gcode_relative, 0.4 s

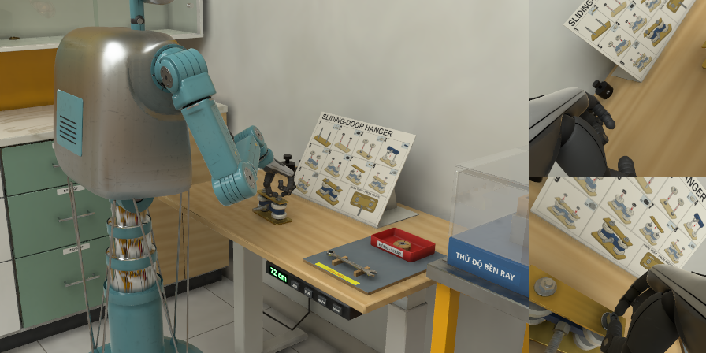R 425 -159 73, -1 1 -100, 95 -31 -1, 3, tips 17 34 106, 18 57 108, 6 45 63. L 427 194 142, 0 0 -100, -94 34 0, 27, tips 16 -18 106, 17 -76 107, 6 -44 74. Base. Camera -743 -1645 749, 57 76 -31, 80 -60 0

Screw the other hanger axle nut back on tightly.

T1 G91 G1 X-3.7 Y1.0 Z-0.2 A0.2 B0.0 C-28.6 S0.0
